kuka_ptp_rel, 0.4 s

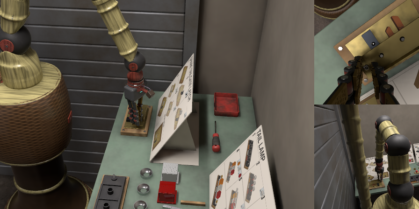R joints 4 15 43 99 -1 23 -147, 502 -37 65, 0 -1 -100, 59 80 0, 16. Torso joints 260. Base. Camera 646 -1299 1078, -4 80 -59, 100 5 0

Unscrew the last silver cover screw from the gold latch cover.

PTP_REL {A1 0.00, A2 -0.12, A3 0.43, A4 -0.17, A5 -0.33, A6 -0.52, A7 48.26}
